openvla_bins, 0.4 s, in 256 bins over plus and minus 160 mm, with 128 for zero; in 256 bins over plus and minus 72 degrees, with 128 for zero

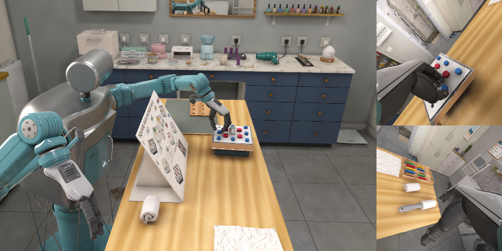R -235 207 741, -1 90 44, 71 32 -63, 96, tips 15 -12 123, 21 106 124, 4 106 125. L 137 13 1476, -2 90 44, -95 -15 27, 18, tips 18 -32 124, 24 -65 125, 6 -64 125. Base. Camera 1588, 1 -90 -44

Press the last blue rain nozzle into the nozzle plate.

128 128 128 128 128 128 255 128 128 128 128 128 128 128 128 128 126 89 141 128 124 126 57 127 130 128 128 128 128 128 128 128 128 128 128
